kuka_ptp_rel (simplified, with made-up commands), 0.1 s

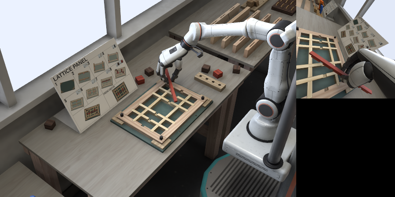R joints 0 -1 115 25 53 -84, 560 113 82, 0 1 -100, 68 73 0, 9, tips 21 52 176, 33 82 178, 9 82 178, -15 60 80, -31 59 72. Torso joints 324. Base. Camera -312 1368 1318, 47 -58 -67, -78 -63 0

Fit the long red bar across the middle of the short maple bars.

PTP_REL {A1 -2.58, A2 -1.80, A3 1.80, A4 -2.08, A5 -3.90, A6 9.12}
GRIP(0.0)
